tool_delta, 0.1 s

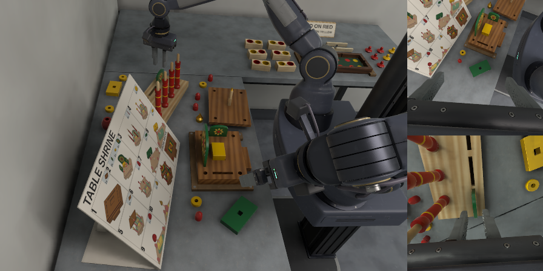R -100 676 1020, 0 100 0, -95 0 32, 26. L 177 462 360, -20 85 48, 93 0 37, 110. Base. Camera 1587, 7 72 69, 100 -10 0

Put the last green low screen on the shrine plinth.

R501499507500500499500 L500500500 B500500500
